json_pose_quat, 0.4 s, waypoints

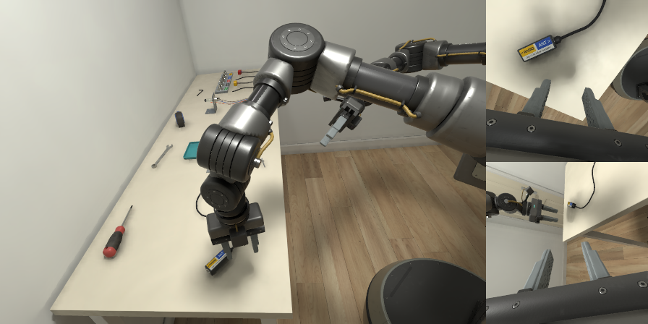R 434 221 176, -6 94 -34, 54 -26 -80, 45. L 383 613 89, 4 -4 -100, -50 -87 2, 50. Camera 49 812 606, 66 -48 -58, -65 -75 -13
{"right": {"position": [0.434, 0.221, 0.176], "rotation": [0.556, -0.781, -0.247, -0.140], "gripper": 0.045}, "left": {"position": [0.383, 0.613, 0.089], "rotation": [0.017, 0.966, -0.256, 0.024], "gripper": 0.050}}

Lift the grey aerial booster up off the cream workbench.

{"right": {"position": [0.458, 0.265, 0.152], "rotation": [0.629, -0.767, -0.087, -0.094]}, "left": {"position": [0.417, 0.620, 0.070], "rotation": [0.006, 0.878, -0.478, 0.009]}}
